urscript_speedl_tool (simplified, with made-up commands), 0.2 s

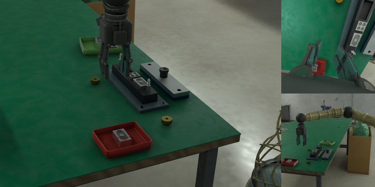R -50 582 1222, 0 100 -1, 94 1 35, 48. Base. Camera 716, 2 47 88, 100 -4 0

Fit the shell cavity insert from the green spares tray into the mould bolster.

speedl(in_tool([0.228, 0.044, 0.001, -0.03, 0.02, 0.07]), a=5)
rq_move(146)
set_base([0.000, 0.000, 0.00])
